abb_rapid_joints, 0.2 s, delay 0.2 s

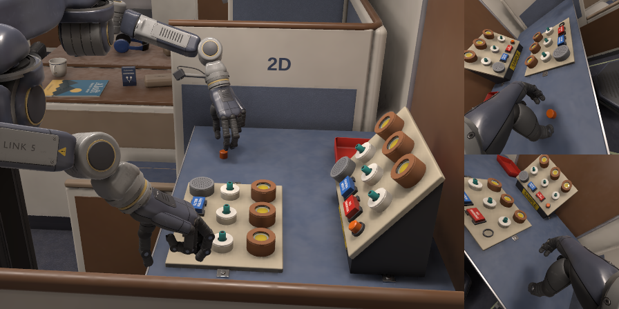R joints 94 104 -109 136 65 -33 35, 341 -250 132, 0 0 -100, 94 34 0, 68, tips 15 5 124, 24 88 126, 6 88 126, -10 40 66, -22 39 59. L joints 94 83 -108 97 117 -55 -71, 369 357 52, 0 1 -100, -50 87 1, 54, tips 15 -12 124, 23 -81 126, 6 -81 125, -10 -40 66, -22 -39 60. Torso joints 616. Base. Camera 489 -989 699, -6 89 -46, 100 7 0
T_ROB_R: MoveAbsJ [94.1,104.1,-109.0,135.9,64.8,-33.4,34.8], vmax, fine, tool0;
T_ROB_R: g_MoveTo 67.8;
T_ROB_R: Set_thumb [15.1,5.3,124.4];
T_ROB_R: Set_index [23.5,88.1,125.5];
T_ROB_R: Set_middle [6.2,88.1,125.6];
T_ROB_R: Set_ring [-9.9,39.9,66.1];
T_ROB_R: Set_little [-21.5,38.9,59.5];
T_ROB_L: MoveAbsJ [94.1,82.9,-108.3,96.6,116.6,-55.5,-71.3], vmax, fine, tool0;
T_ROB_L: g_MoveTo 54.1;
T_ROB_L: Set_thumb [15.1,-11.9,124.4];
T_ROB_L: Set_index [23.5,-80.9,125.5];
T_ROB_L: Set_middle [6.0,-81.1,125.3];
T_ROB_L: Set_ring [-9.8,-40.1,66.1];
T_ROB_L: Set_little [-21.6,-38.7,59.7];
Set_torso [616.4];
Set_base [0.0,0.0,0.0];

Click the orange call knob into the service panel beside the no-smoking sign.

T_ROB_R: MoveAbsJ [94.0,103.2,-109.7,135.7,63.4,-33.6,35.1], vmax, fine, tool0;
T_ROB_R: g_MoveTo 67.9;
T_ROB_R: Set_thumb [15.1,5.4,124.5];
T_ROB_R: Set_index [23.5,88.3,125.5];
T_ROB_R: Set_middle [6.1,89.0,125.6];
T_ROB_R: Set_ring [-9.9,40.0,65.7];
T_ROB_R: Set_little [-21.3,38.9,59.6];
T_ROB_L: MoveAbsJ [93.3,79.6,-111.2,94.2,114.7,-53.3,-73.4], vmax, fine, tool0;
T_ROB_L: g_MoveTo 19.3;
T_ROB_L: Set_thumb [15.1,-30.2,124.5];
T_ROB_L: Set_index [23.6,-60.0,125.6];
T_ROB_L: Set_middle [6.0,-60.2,125.4];
T_ROB_L: Set_ring [-9.9,-40.2,65.9];
T_ROB_L: Set_little [-21.3,-38.6,59.7];
Set_torso [619.8];
Set_base [0.0,-0.2,0.0];
